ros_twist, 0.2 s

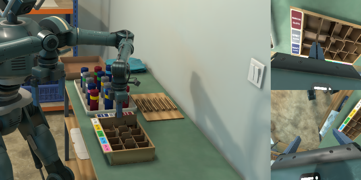R 388 -143 290, 0 0 -100, 0 100 0, 110. L 435 211 105, 3 3 -100, 79 -61 0, 2. Base. Camera 1395 -1069 921, -52 75 -40, 81 59 6

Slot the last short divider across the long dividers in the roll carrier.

right_twist: {linear: {x: 0.000, y: 0.000, z: 0.000}, angular: {x: 0.00, y: 0.00, z: 0.00}}
right_gripper: {position: 0.110}
left_twist: {linear: {x: 0.005, y: 0.006, z: -0.102}, angular: {x: -0.07, y: 0.08, z: 0.00}}
left_gripper: {position: 0.000}
cmd_vel: {linear: {x: 0.000, y: 0.000}, angular: {z: 0.00}}
